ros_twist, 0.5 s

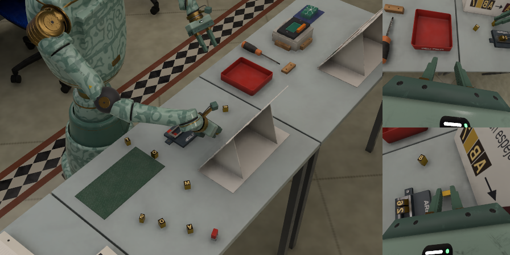R 616 -66 27, 23 66 -72, 95 -31 2, 20. L 431 285 111, 64 -30 -70, -42 -91 0, 42. Base. Camera 1149 -1353 1474, -31 62 -72, 90 43 -1

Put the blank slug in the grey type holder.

right_twist: {linear: {x: -0.050, y: -0.001, z: 0.115}, angular: {x: 0.00, y: 0.00, z: 0.03}}
right_gripper: {position: 0.000}
left_twist: {linear: {x: 0.000, y: 0.000, z: 0.000}, angular: {x: 0.00, y: 0.00, z: 0.00}}
left_gripper: {position: 0.042}
cmd_vel: {linear: {x: 0.000, y: 0.000}, angular: {z: 0.000}}
